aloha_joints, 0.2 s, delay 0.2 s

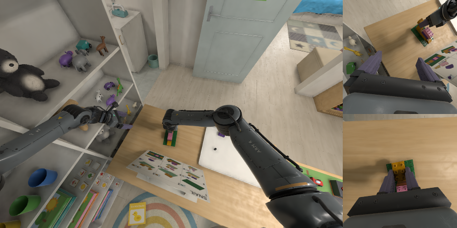R joints 72 10 -115 64 -54 -23 -9, 562 -110 69, 30 -14 -94, -42 -91 0, 31. L joints 89 37 -117 75 -33 25 -115, 613 172 235, 14 -54 -83, -96 -29 4, 94. Torso joints 634. Base. Camera 224 -17 891, 48 -13 -87, -26 -97 0
[1.559, 0.651, -2.048, 1.310, -0.580, 0.439, -2.001, 1.00, 1.255, 0.173, -2.009, 1.122, -0.950, -0.409, -0.152, 0.33, 0.634, 0.000, 0.000, 0.000]

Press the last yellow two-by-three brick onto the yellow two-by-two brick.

[1.561, 0.654, -2.048, 1.314, -0.581, 0.438, -2.000, 1.00, 1.239, 0.165, -2.016, 1.100, -0.937, -0.405, -0.161, 0.00, 0.633, 0.000, 0.000, 0.000]
